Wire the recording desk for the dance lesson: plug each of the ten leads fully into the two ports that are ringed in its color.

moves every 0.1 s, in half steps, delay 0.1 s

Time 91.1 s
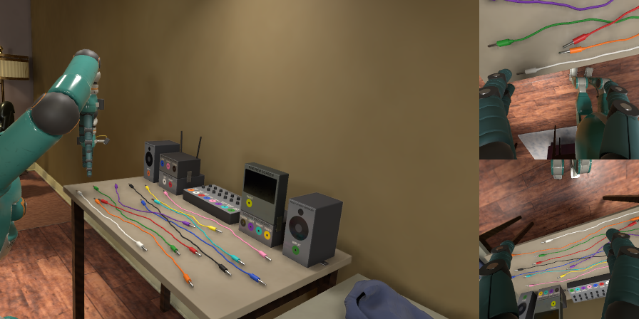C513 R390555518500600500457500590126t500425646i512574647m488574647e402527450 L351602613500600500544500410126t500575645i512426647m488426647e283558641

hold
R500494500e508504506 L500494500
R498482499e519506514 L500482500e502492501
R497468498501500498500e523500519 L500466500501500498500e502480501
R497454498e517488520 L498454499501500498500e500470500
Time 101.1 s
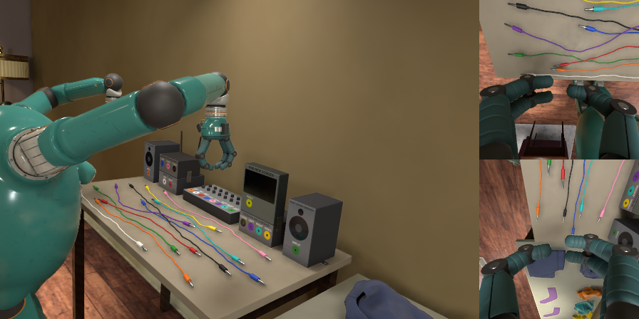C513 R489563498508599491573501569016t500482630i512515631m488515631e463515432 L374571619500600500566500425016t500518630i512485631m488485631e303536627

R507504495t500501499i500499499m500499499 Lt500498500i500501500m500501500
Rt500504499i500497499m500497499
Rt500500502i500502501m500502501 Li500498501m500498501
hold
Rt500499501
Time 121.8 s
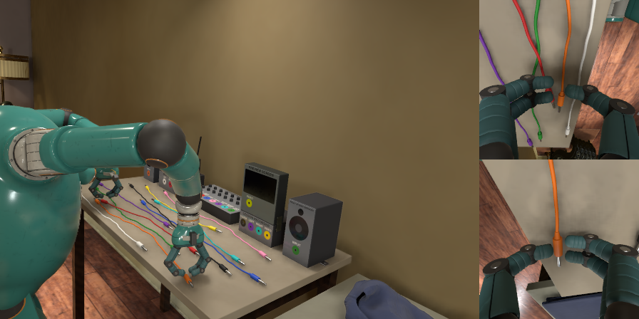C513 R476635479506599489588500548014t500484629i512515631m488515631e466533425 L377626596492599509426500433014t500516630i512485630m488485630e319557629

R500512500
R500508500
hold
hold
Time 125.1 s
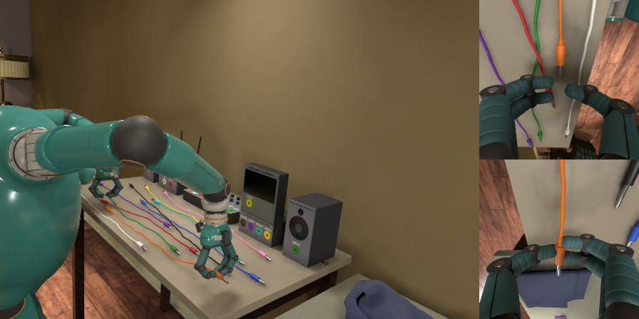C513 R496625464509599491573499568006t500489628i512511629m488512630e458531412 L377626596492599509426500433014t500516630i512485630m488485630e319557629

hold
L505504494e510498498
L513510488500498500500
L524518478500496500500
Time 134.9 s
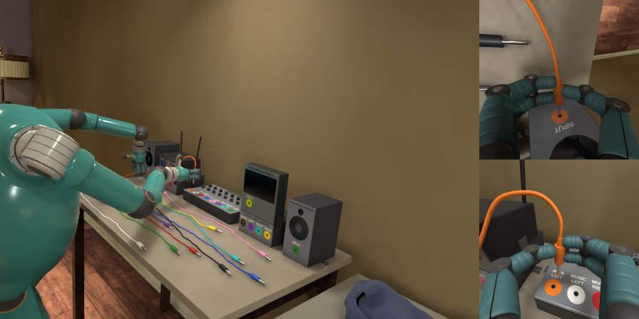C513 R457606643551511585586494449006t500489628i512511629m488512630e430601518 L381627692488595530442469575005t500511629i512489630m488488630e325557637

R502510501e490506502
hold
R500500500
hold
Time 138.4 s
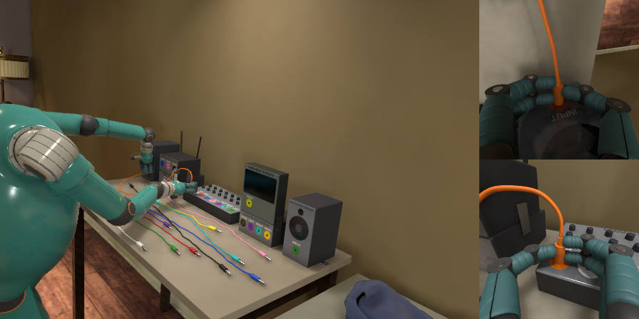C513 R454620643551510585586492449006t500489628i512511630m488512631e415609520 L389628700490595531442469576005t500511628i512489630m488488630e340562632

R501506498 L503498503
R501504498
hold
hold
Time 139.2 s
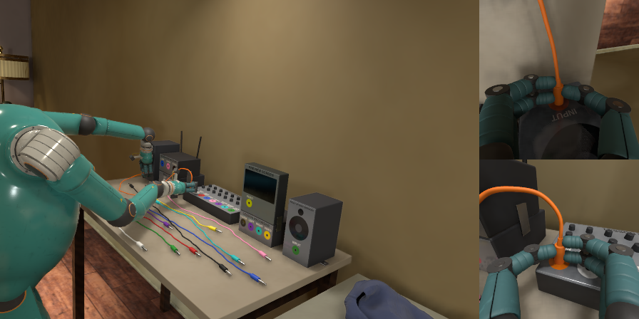C513 R454620643552511585586492449006t500489628i512511630m488512631e415609519 L388628700491594531442469576005t500511629i512489630m488488630e338561634

R484492473497498500500t500496501i500504501m500503500 L501476493t500505501i500496501m500497501
R473484461493496499500t500496500i500504500m500504499 L498462487500498500500t500504501i500496500m500497500
R465472452489494498500t500498500i500502500m500503500e528524453 L489454480500494500500
R456464449481488497500m500501500 L481450473498492499500t500501500i500499500m500499500
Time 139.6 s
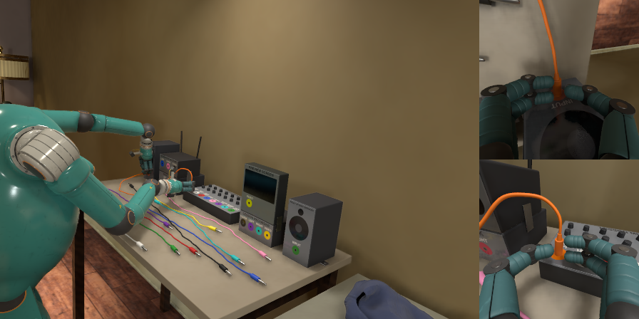C513 R450617637550515585586490451014t500484629i512515631m488515631e416614514 L388622698491594531441469575014t500516629i512485631m488485631e335558635

R456458449474482496500 L473446467498486499500
R461456451470480495500 L471450460500482497500
R478462452469480497500 L482460456500478494500
R498474453467480495500e576460479 L496472452500476494500
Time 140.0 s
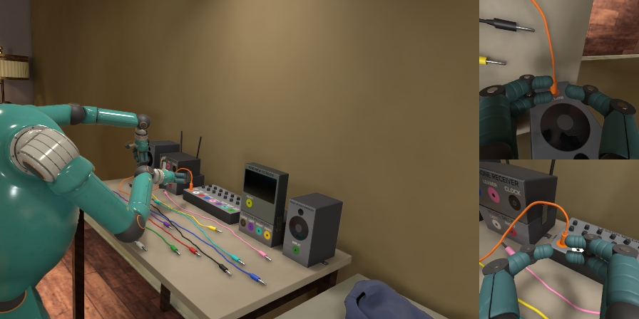C513 R442609627542527587591480463014t500484629i512515631m488515631e427615505 L384612691489595530434470570015t500516629i512485631m488485631e325551637

R518484457467478495500 L512484447498474496500
R532494459467478495500 L520490443500472494500
R538496459469480497500 L524494441500470494500
R538498459469480497500 L523496443498470493500
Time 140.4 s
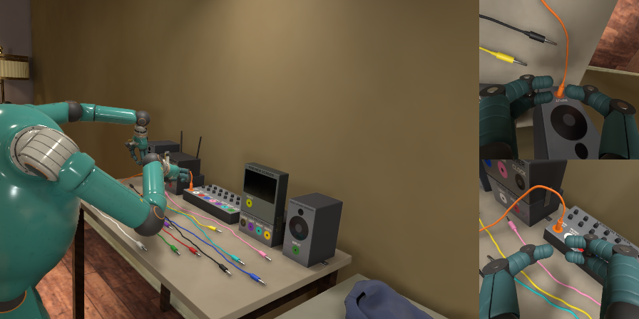C513 R446606616529549583594469486014t500484629i512515631m488515631e442606500 L386607678488595527419475553015t500516629i512485631m488485631e322549637

R538498459469480497500 L523496443498470493500
R538498459469480497500e549442479 L523496443500470494500e513494498
R538500459469480497500 L525494443500472494500
R538500459467478495500 L524494441501472493500
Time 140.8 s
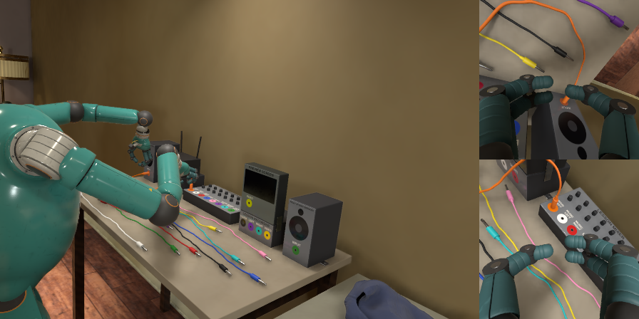C513 R453606607519566573593465507014t500484629i512515631m488515631e454595495 L391606666487596523408479534015t500516629i512485631m488485631e324549637

R535502459467478495500 L524496441499470492500
R535498459470480495500 L523494443498470493500
R538500459469480497500 L525494443498472493500
R538500459467480495500 L523496443500472494500
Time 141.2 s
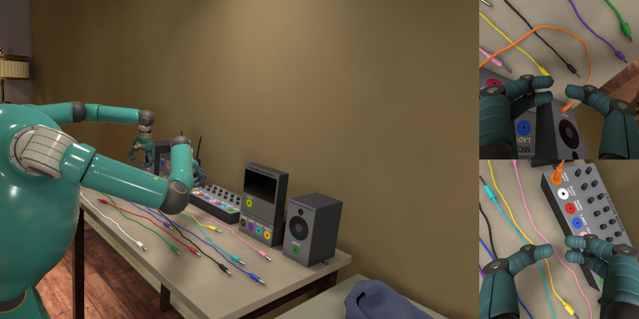C513 R461606598511580559589466529014t500484629i512515631m488515631e460584492 L396605653488597520402485514015t500516629i512485631m488485631e327549636

R535500462467480495500 L523494443501470493500
R537500460470480495500 L523494443501470493500
R535502459470480495500 L524494441498472493500
R535502459469480497500 L524494441498472493500e524498494
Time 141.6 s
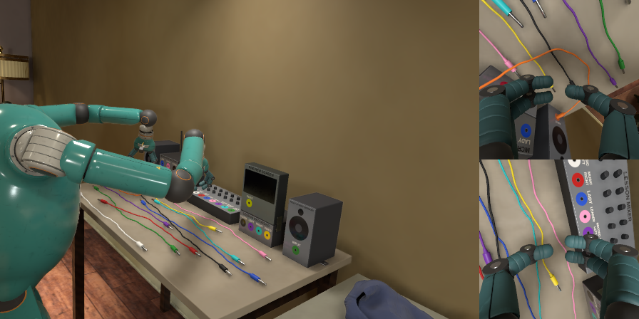C513 R469607589507591540582472550014t500484629i512515631m488515631e463576493 L401604640488598517401489493015t500516629i512485631m488485631e332550636

R537500460467480495500 L524494444501470493500e525496492
R537502460468480494500 L524494444501470493500e526500494
R538512459470482495500 L525496440498470493500e528504492
R538528456471482497500 L525498437498472493500
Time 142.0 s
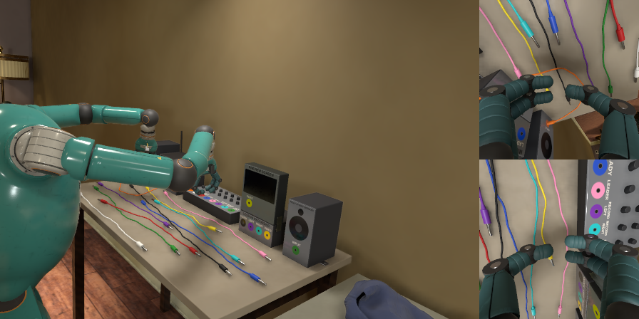C513 R477607579506598519572483567014t500484629i512515631m488515631e464568495 L406602628490599514404494471015t500516629i512485631m488485631e337549634

R541542456473482495500 L529496433501474493500
R540562453474484496500 L529502430500476494500e537494484
R538568456479488497500 L527506431500478494500e537484484
R533560462483490496500 L524504441500480494500e531488485
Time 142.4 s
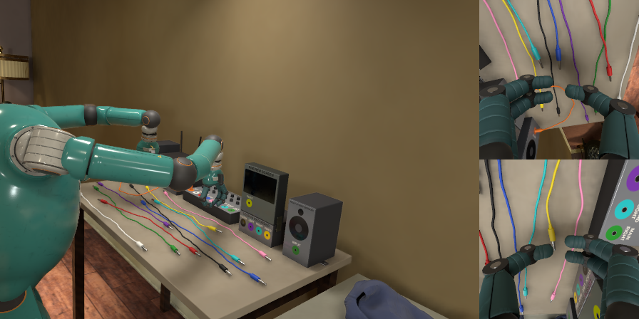C513 R486618569507600500563495577014t500484629i512515631m488515631e464568496 L412602613492599511411498454015t500516629i512485631m488485631e345550631

R523546473487492497500 L517504456498486496500
R514526483493494499500 L509500474500492497500
R505514491 L505502488
hold
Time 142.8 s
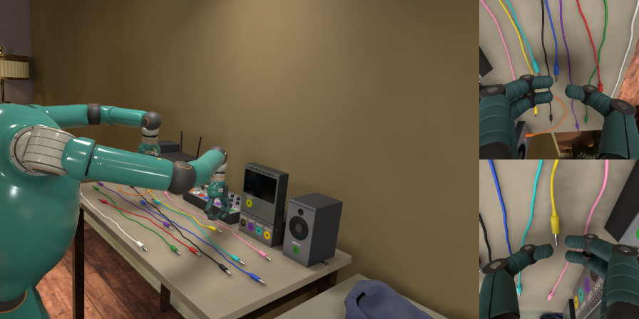C513 R490626564509599493559501581014t500484629i512515631m488515631e464570496 L415603605493599510416500446015t500516629i512485631m488485631e350549629

hold
hold
R496504505
R488510508 L500500500
R480522511500500497500
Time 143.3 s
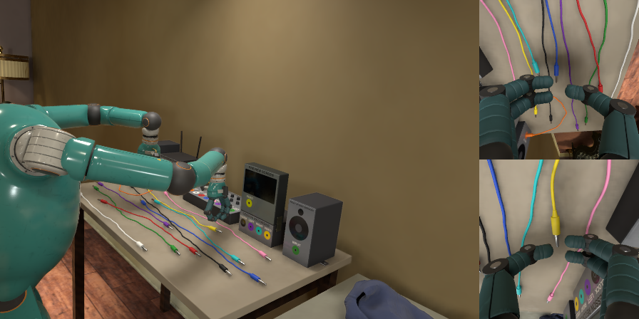C513 R490627564509599493559501581014t500484629i512515631m488515631e464571496 L415603604493599510416500446015t500516629i512485631m488485631e350549629

R477530512500498497500
R481534510
R489534507
R496530502
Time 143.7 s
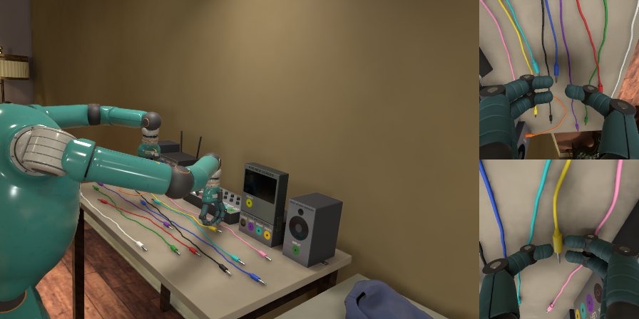C513 R486633566510599492558500581014t500484629i512515631m488515631e462574497 L415603604493599510416500446015t500516629i512485631m488485631e350549629

R499522502
R500514500
R500508500
hold
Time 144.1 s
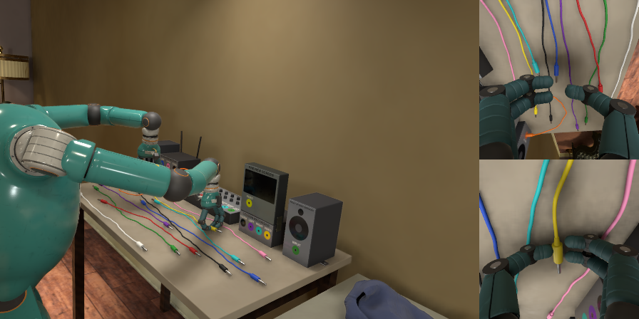C513 R485637566510599493558500581014t500484629i512515630m488515631e461576498 L415603604493599510416500446015t500516629i512485631m488485631e350549629

hold
R500504500500500500500i500496501m500495500
hold
Ri500496501m500495500
Ri500496501m500500499
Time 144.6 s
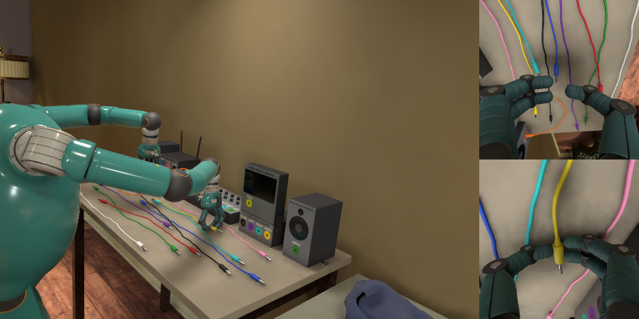C513 R485638567511599493558500581012t500484629i512512630m488512631e461577498 L415603604493599510416500446015t500516629i512485631m488485631e350549629

Ri500496500
Ri500496500
Rt500504498i500499499m500496499
Rt500511494i500494497m500491496
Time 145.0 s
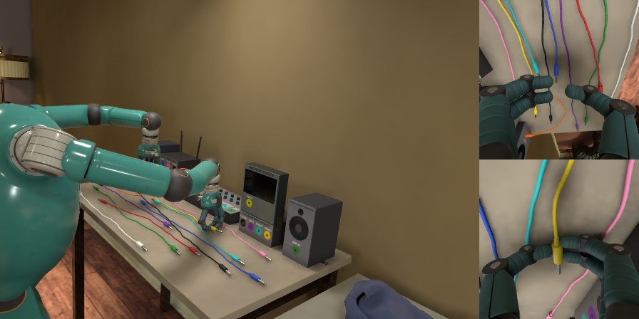C513 R485638567511599493558500581010t500483630i512509630m488512630e461577498 L415603604493599510416500446015t500516629i512485631m488485631e350549629

Rt500517490i500489494m500486493
Rt500517489i500488493m500486492
Rt500516490i500487493m500486492
Rt500516490i500486492
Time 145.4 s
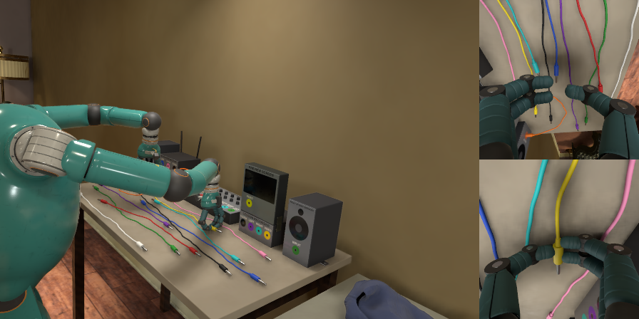C513 R485638567511599493558500581006t500487628i512509629m488510630e461577498 L415603604493599510416500446015t500516629i512485631m488485631e350549629

Rm500485492
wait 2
R500498494 L505502504
R499490492 L510502506
R503478484500504500500 L519504511
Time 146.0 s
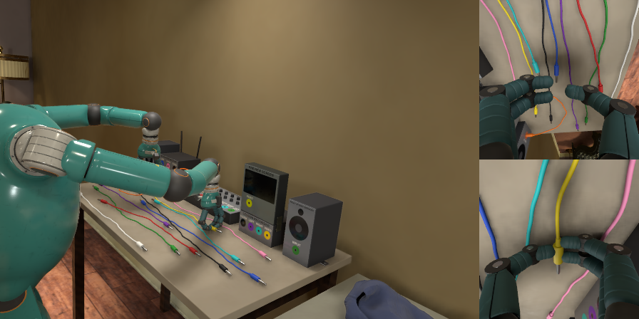C513 R485637566510599493558500581006t500487628i512509630m488510630e461577497 L415603605493599510416500446015t500516629i512485631m488485631e350549629

R504468474500508500500e516482472 L527506518
R508468457500514500500 L533510523
R510470443500520500500 L538510527
R512476431500528500500 L540510527
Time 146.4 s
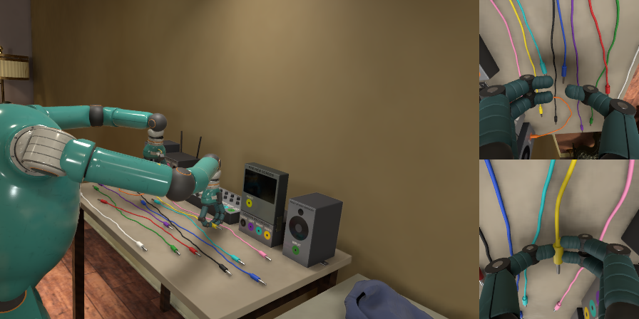C513 R486632561510599492563500578006t500487629i512509630m488510630e464574491 L421604608493599510416500446015t500516629i512485631m488485631e354550627

R511480425500532500500 L539510525500500500500
R510484421499532502500 L539514525
R512484421499530502500 L536516526
R512484421500528500500 L530522520500500500500
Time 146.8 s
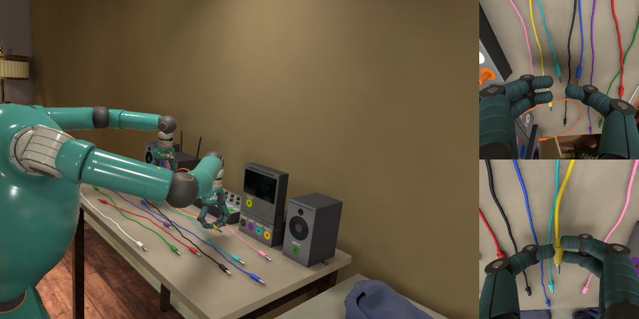C513 R488627545508599490578499562006t500487629i512509630m488510630e468573477 L429606614493599510416500446015t500516629i512485631m488485631e360551623

R512484421500524500500 L525528517
R511484420499518502500 L518538513
R511484420499516502500 L512544510
R511486423500514500500e496478428 L512548508
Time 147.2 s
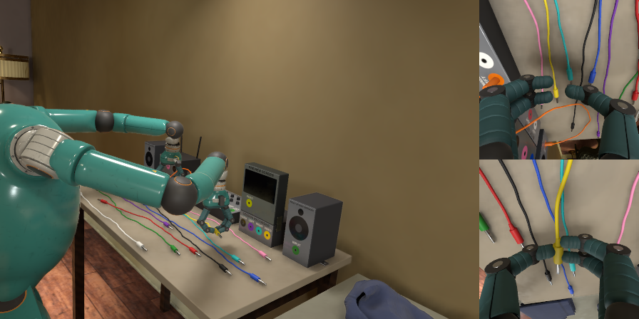C513 R491624528506599489588500547006t500487629i512509630m488510630e469572461 L435612618493599510416500446015t500516629i512485631m488485631e364554620

R511486423500512500500e495474429 L512546508
R510488430499512502500 L510542506498502499500
R510490440499510502500 L507540504
R507490458500508500500 L507524504
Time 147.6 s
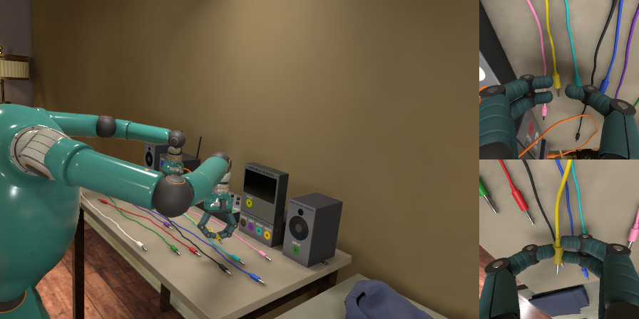C513 R493621511505599489592500538006t500487629i512509630m488510630e468567446 L437622620493599510416499446015t500516629i512485631m488485631e366560618

R504496474 L503514503
R502500489 L500508503
hold
hold
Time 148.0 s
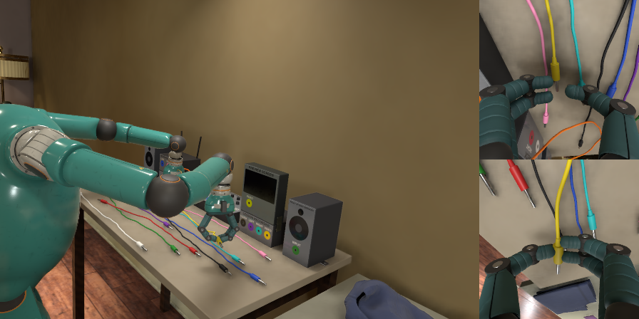C513 R494620505504599488594500535006t500487629i512509630m488510630e466565441 L438626620493599510416500446015t500516629i512485631m488485631e367562617

R500500500
L501500498
L504504498502496501500
L508510497502492501500
L512520495500486500500
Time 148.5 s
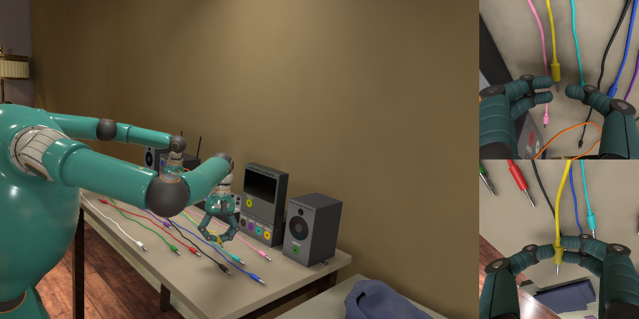C513 R494620505504599488594500535006t500487629i512509630m488510630e466565441 L439627620493599510416500445015t500516629i512485631m488485631e368562616

L515528495501484498500e518508479
L512532495501488498500
L507528498500494500500
L500528500
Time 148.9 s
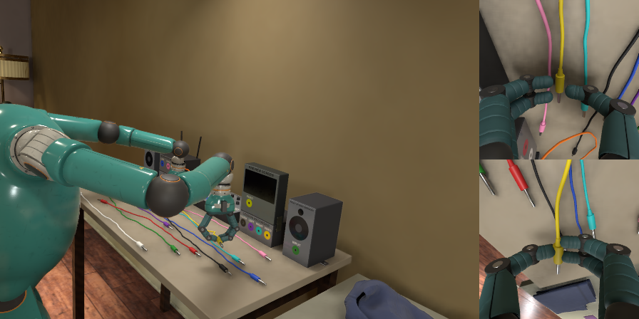C513 R495619505505599488594500535006t500487629i512509630m488510630e466565441 L441632619493599510422500438015t500516629i512485631m488485631e371564612

L500520500
L500512500
L498508499
L498508499i500500501
